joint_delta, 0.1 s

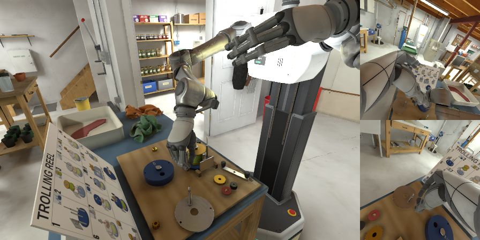R joints 73 16 -83 83 47 -50 65, 653 186 143, -11 14 -98, 84 54 -2, 0, tips 18 42 122, 20 62 123, 7 47 72, -11 45 64. L joints 20 54 20 127 -110 72 -108, 538 255 468, 34 -78 -52, -94 -34 -11, 104, tips 9 10 133, 25 -112 135, 6 -113 135, -11 -113 131. Torso joints 804. Base. Camera 852 558 498, -39 -82 -43, -89 44 -4

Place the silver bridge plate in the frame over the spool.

R518491488451593564364512t498488501i498509501m500500507r500498507 B500500500
